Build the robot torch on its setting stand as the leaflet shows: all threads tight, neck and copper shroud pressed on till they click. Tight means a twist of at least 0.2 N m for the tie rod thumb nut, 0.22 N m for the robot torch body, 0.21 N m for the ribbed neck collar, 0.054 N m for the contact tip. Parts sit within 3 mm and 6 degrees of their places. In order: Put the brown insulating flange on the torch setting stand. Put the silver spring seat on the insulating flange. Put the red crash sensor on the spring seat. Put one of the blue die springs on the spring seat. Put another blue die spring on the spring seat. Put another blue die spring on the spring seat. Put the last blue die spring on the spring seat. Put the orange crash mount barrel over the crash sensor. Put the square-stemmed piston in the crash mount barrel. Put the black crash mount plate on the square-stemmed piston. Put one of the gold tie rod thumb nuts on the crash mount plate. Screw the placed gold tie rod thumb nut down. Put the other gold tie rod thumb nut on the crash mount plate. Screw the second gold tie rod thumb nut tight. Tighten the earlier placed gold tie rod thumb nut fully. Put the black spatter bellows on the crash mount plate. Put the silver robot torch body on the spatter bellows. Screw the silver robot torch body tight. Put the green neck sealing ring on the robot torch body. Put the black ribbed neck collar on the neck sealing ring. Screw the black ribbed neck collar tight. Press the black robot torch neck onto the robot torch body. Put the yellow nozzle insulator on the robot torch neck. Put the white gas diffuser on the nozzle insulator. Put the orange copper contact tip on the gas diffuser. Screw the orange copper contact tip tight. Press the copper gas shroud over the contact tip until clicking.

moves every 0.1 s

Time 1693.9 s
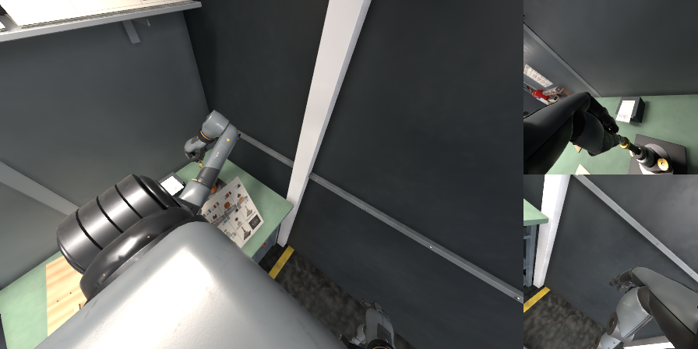C551 R576678242500600500564500576096t517487622i529606623m506607625r482607621e520602150 L430642386496600500599504510001t517462623i524446625m506444624r487459565e444614302 E540552

L500500499i500505498r500500497
Lt501491497r500500497
hold
Lr500500497
hold
Lr500499497
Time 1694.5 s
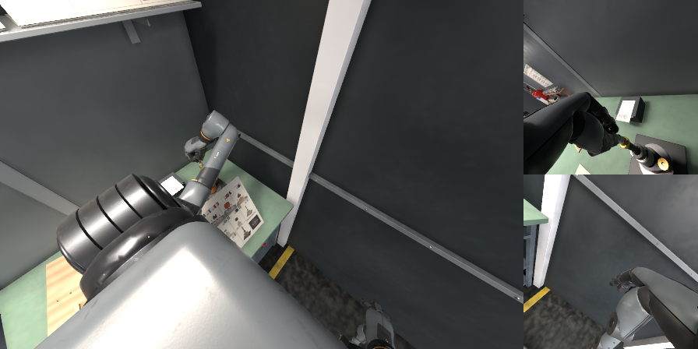C551 R576678242500600500564500576096t517487622i529606623m506607625r482607621e520602150 L430642386495600500599504510001t517462623i524446625m506444624r487459560e444614301 E540552

L500499499
hold
Lm500505498r500499498
L500499500
hold
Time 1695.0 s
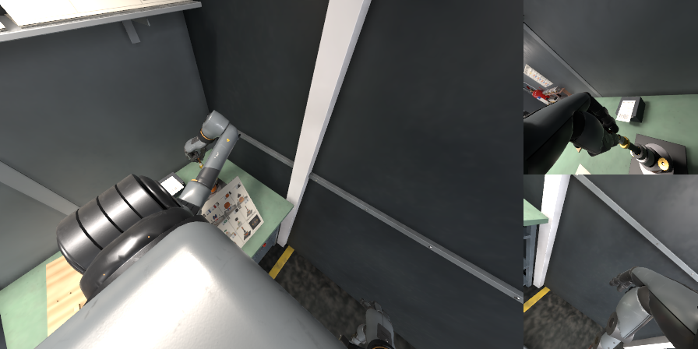C551 R576678242500600500564500576096t517487622i529606623m506607625r482607621e520602150 L430642386495600500599504510001t517462623i524446625m506444624r486457557e444615301 E540552

L500499500500502500500
L500499500500513500500
L500499499500525500500
L500499498500534500500
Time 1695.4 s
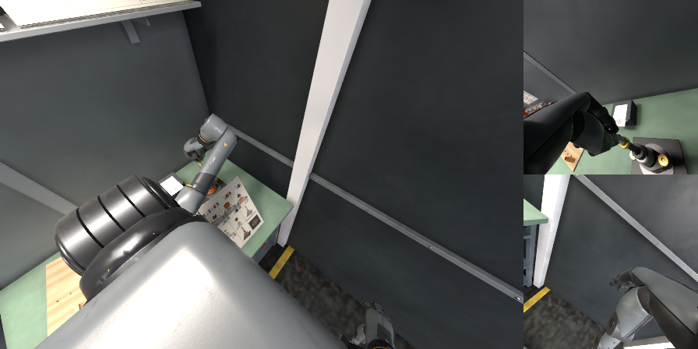C551 R576678242500600500564500576096t517487622i529606623m506607625r482607621e520602150 L430642386496600501599505484000t517462623i524446625m506444624r486457556e439615297 E540552

L500499498500540500500
L500499499500542500500e462494467
L500499499500542500500
L500499499500543500500
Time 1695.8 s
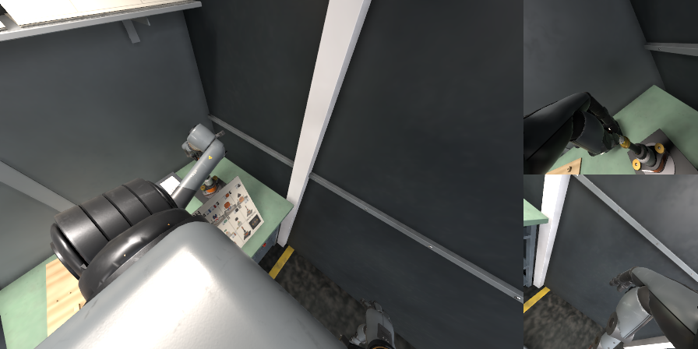C551 R576677242500600500564500576096t517487622i529606623m506607625r482607621e521602150 L430642386496600503570505429000t517462623i524446625m506445624r486457556e424613283 E540552

L500499499500543499500
L500499499500543499500e464475477
L499499499500543500500t499491497
L499499499500543499500
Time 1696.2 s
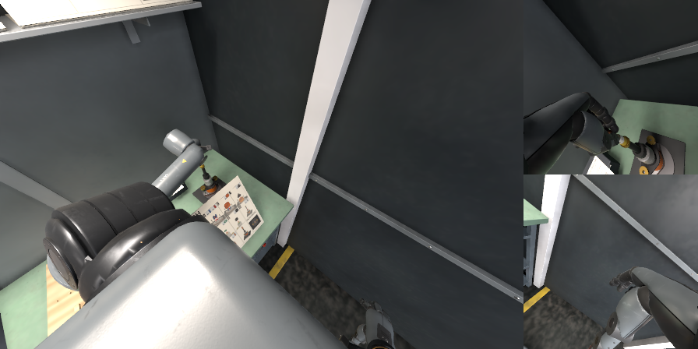C551 R576678242500600500564500577096t517487622i529606623m506607625r482607621e521602150 L431642385498600504513504401000t517462623i524446625m506444624r486457556e409603274 E540552

L499499500500542499500
L499499500501543499500
L498499500500543499500
L497499500499542499500e481461522
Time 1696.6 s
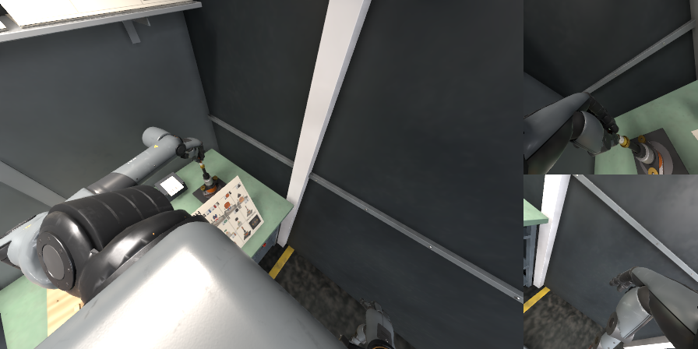C551 R576678242500600500564500576096t517487622i529606623m506607625r482607621e521602150 L430642385501600503450503413000t517462623i524446625m506444624r486457556e396585276 E540552

L498499501500542499500
L499499501500542499500
L499499501499542499500
L499499501499543500500
